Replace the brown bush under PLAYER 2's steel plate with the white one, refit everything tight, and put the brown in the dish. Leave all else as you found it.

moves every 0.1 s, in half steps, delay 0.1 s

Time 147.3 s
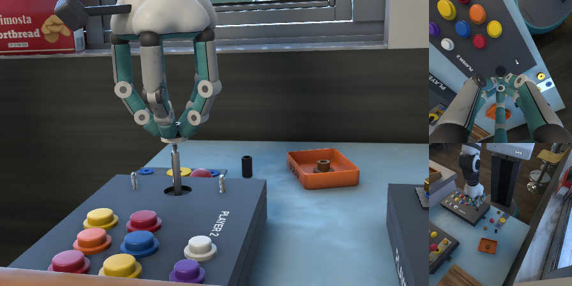C517 R488532374500600500523500597014t500486646i514496647m509513647r491513647l485495647e423391376

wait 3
R498504498
R496510498
R496512498
R498512498
R498514498
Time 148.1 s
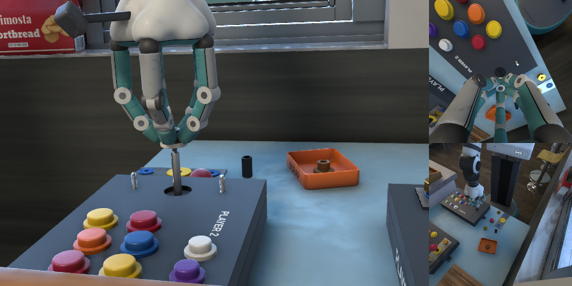C517 R488534374500600500523500597014t500487646i514496647m509513647r491513647l485495647e423392376

R498518498
R498522498
R498522498
R498518498
hold
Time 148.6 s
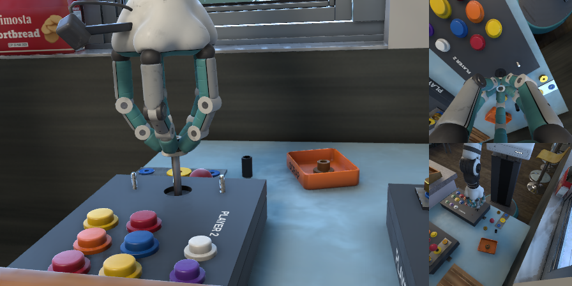C517 R488536374500600500523500597014t500487646i514496647m510513647r491513646l485494647e425393376

hold
hold
R496514498
R498524498
R498534498
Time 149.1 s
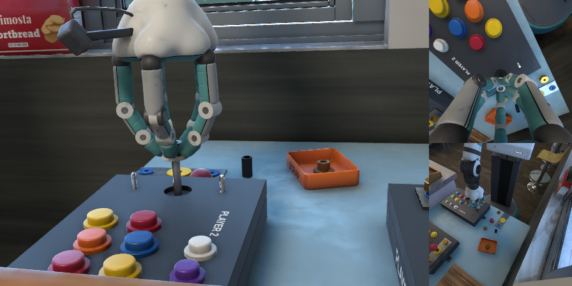C517 R488537374500600500523500597014t500487646i515496647m510513647r491513646l485494647e426394376

R498540498
R498542498
R498540498
R498534498
R498526500
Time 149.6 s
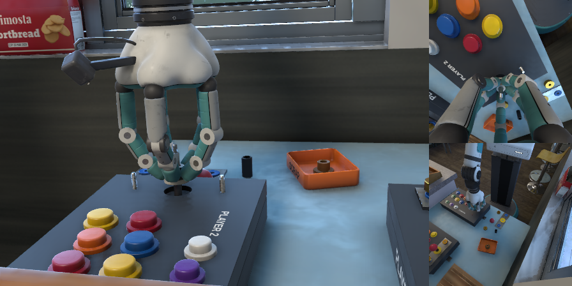C517 R488545374500600500523500597014t500487646i515496647m510513647r491513646l485494646e430398376

R498520500
R498514498
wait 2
Rt500505498i491503495m494492495r505492496l508504496
Rt500500499i496501497m497496497r502496497l503502497
Rt500496500i501499499m500501499r499501499l498501499
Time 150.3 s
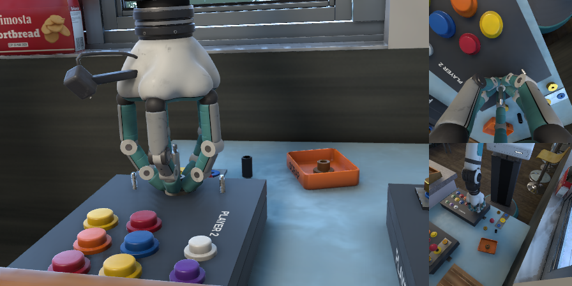C517 R488547374500600500523500597014t500487646i515496647m510513647r491513646l485494646e431400376

Rt500494501i503498500m501503500r497502500l497500500
Rt500494502i504498501r497503501l496500501
Rt500495502m501503501
R496502498i504498502m501504501r498502501l496500502
R496496498r499500500
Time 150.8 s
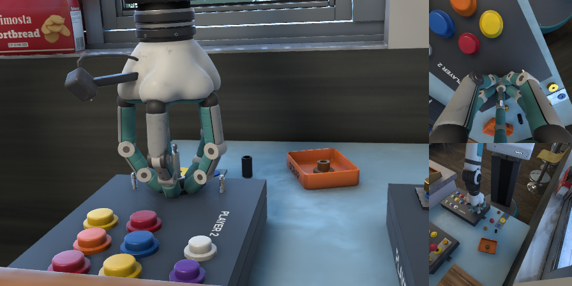C517 R488548374500600500523500597021t500481647i518494646m511513646r489516646l482494646e431400376

R498492500i501500500l499500501
R498488500m500500501r501500500l501500500
R498488500t500501499i499501499m500499500
R498492498i499500500
hold
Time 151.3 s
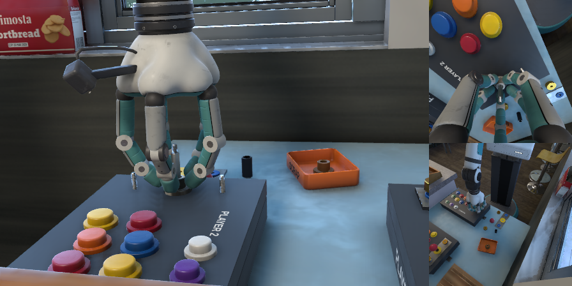C517 R488546374500600500523500597023t500480647i519494646m511516647r489516647l482494647e430399376

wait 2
Rt500503500i497501500m498497500r502497500l504501500
Rt500504500i495502500m497496500r503496500l506502500
Rt500504500i495502500m497496500r503495500
Rt500504501i495502500m497496500l504501500
Rt500501500i497501499m498498499r501498499l504501498
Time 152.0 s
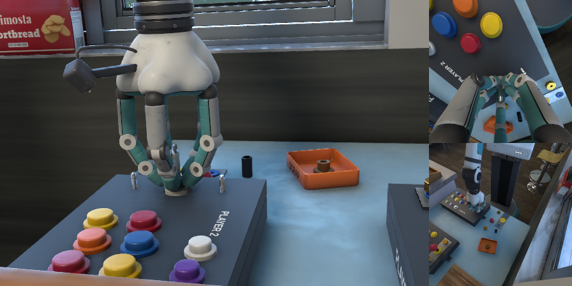C517 R488546374500600500523500597015t500484646i515495647m509513647r491513647l486495648e430399376

Rt500503498i493502496m496494496r504494496l508503495
Rt500506495i489504492m493490493r507490493l512505492
Rt500507495i488504492m493490492r507490492l513505492
R498502498r507491493
R498506498t500505497i489503494m493491494r506491494l512505493
R498508498
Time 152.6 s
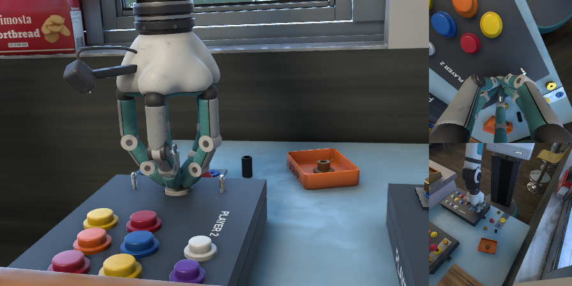C517 R488546374500600500523500597011t500486645i513496646m508511646r492511646l487495647e430399376

R498514498
R498518498
R496520498
R496518498
hold
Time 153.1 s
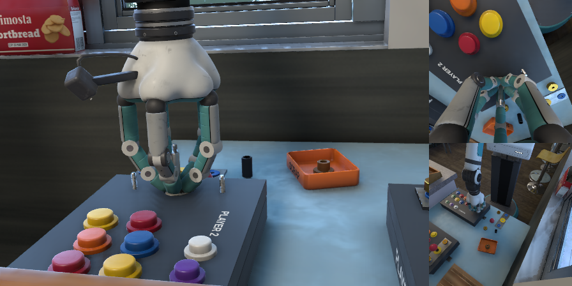C517 R488547374500600500523500597011t500486645i513496646m509511646r492511646l488495646e431400376

R496510498
R496500498
R496498498
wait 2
R498500498t500503499i494502497m496495497r503495497l506503497
Rt500499500i500500501m500499500r501500500l501500500
